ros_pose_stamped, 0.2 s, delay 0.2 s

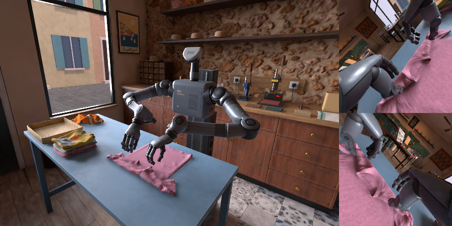R 581 -57 86, 20 0 -98, 92 35 19, 30, tips 17 24 124, 26 70 125, 6 70 125, -15 70 121. L 576 108 81, 19 0 -98, -91 38 -18, 30, tips 17 -24 124, 26 -70 124, 6 -70 124, -15 -70 121. Base. Camera 1138 623 562, -76 -58 -30, -61 79 2
right_pose: {position: {x: 0.5815, y: -0.0574, z: 0.0861}, orientation: {x: 0.566, y: 0.818, z: 0.058, w: 0.080}}
right_gripper: {position: 0.0301}
right_thumb: {thumb_x: 0.0170, thumb_y: 0.0235, thumb_z: 0.1236}
right_index: {index_x: 0.0256, index_y: 0.0700, index_z: 0.1248}
right_middle: {middle_x: 0.0056, middle_y: 0.0702, middle_z: 0.1247}
right_ring: {ring_x: -0.0147, ring_y: 0.0704, ring_z: 0.1207}
left_pose: {position: {x: 0.5763, y: 0.1080, z: 0.0814}, orientation: {x: -0.555, y: 0.826, z: -0.054, w: 0.080}}
left_gripper: {position: 0.0302}
left_thumb: {thumb_x: 0.0170, thumb_y: -0.0235, thumb_z: 0.1235}
left_index: {index_x: 0.0256, index_y: -0.0702, index_z: 0.1244}
left_middle: {middle_x: 0.0056, middle_y: -0.0702, middle_z: 0.1243}
left_ring: {ring_x: -0.0147, ring_y: -0.0703, ring_z: 0.1207}
base: {forward: 0.0000, left: 0.0000, turn_left: 0.000}

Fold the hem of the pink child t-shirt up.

right_pose: {position: {x: 0.5821, y: -0.0382, z: 0.0525}, orientation: {x: 0.545, y: 0.823, z: 0.094, w: 0.129}}
right_gripper: {position: 0.0305}
right_thumb: {thumb_x: 0.0171, thumb_y: 0.0236, thumb_z: 0.1236}
right_index: {index_x: 0.0257, index_y: 0.0700, index_z: 0.1245}
right_middle: {middle_x: 0.0056, middle_y: 0.0705, middle_z: 0.1248}
right_ring: {ring_x: -0.0150, ring_y: 0.0705, ring_z: 0.1207}
left_pose: {position: {x: 0.5769, y: 0.0904, z: 0.0500}, orientation: {x: -0.537, y: 0.829, z: -0.089, w: 0.130}}
left_gripper: {position: 0.0304}
left_thumb: {thumb_x: 0.0170, thumb_y: -0.0236, thumb_z: 0.1232}
left_index: {index_x: 0.0255, index_y: -0.0708, index_z: 0.1243}
left_middle: {middle_x: 0.0056, middle_y: -0.0708, middle_z: 0.1245}
left_ring: {ring_x: -0.0150, ring_y: -0.0703, ring_z: 0.1207}
base: {forward: -0.0001, left: 0.0000, turn_left: 0.000}
